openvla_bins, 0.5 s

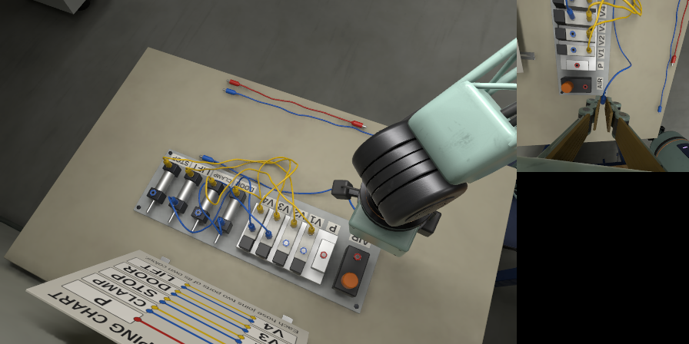R 240 110 668, 26 32 91, 48 -86 17, 12. Camera 839, -8 -37 -92

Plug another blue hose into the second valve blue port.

45 131 116 163 72 156 0
